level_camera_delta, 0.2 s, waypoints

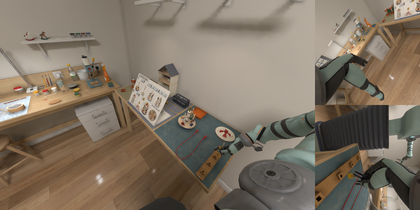R 361 554 301, -41 82 40, -75 -6 -65, 6, tips 13 29 105, 17 48 105, 3 48 105. L -543 328 116, 0 100 0, 40 0 -92, 81, tips 13 10 103, 18 -89 104, 3 -90 105. Base. Camera 653, 1 63 78, 100 -2 0

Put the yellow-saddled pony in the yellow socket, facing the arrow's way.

R500485500500499500494t500503499i500499499m500498500 L500500500 B500500500
